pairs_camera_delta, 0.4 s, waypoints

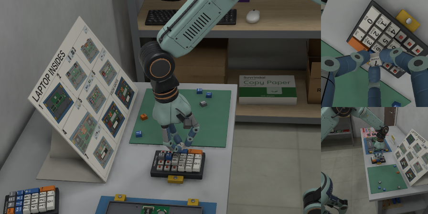R 53 92 1374, 25 79 57, -97 16 19, 16, tips 0 -16 147, 15 8 147, -13 7 147. Base. Camera 960, -8 -80 -59

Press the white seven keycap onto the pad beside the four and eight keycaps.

position x=-18 y=+31 z=-20 rotation rx=-2.7 ry=-29.4 rz=-25.3 grip=-15 thumb thumb_x=+0 thumb_y=+2 thumb_z=+0 index index_x=-3 index_y=-2 index_z=-1 middle middle_x=+2 middle_y=-2 middle_z=-1 | base forward=+1 left=+1 turn_left=+0.0
